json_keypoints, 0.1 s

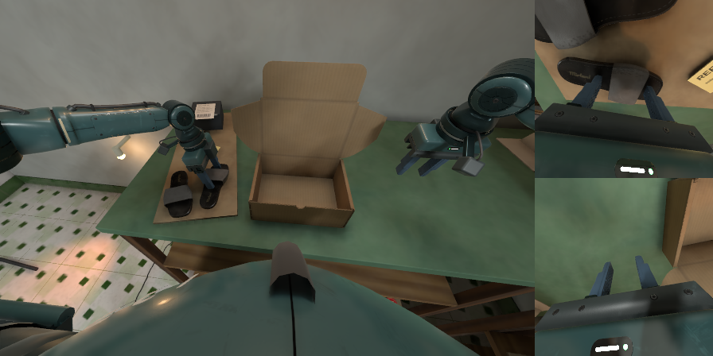R 453 -300 162, 20 0 -98, 1 100 0, 40. L 508 212 36, 0 -21 -98, 100 1 0, 74. Base. Head 5 48. Camera 108 7 485, 67 6 -74, 9 -100 0
{"right": {"points": [428.3, -299.2, 279.3, 452.6, -329.8, 161.9, 453.2, -269.7, 161.8]}, "left": {"points": [508.4, 236.8, 153.1, 555.6, 212.7, 35.6, 461.3, 211.6, 35.7]}, "base": [0.0, 0.0, 0.000], "head": [0.088, 0.839]}

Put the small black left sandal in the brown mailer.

{"right": {"points": [428.6, -299.0, 279.6, 452.9, -329.5, 162.2, 453.5, -269.4, 162.1]}, "left": {"points": [508.3, 236.8, 154.2, 539.0, 212.6, 36.7, 477.7, 211.8, 36.8]}, "base": [0.0, -0.2, 0.000]}
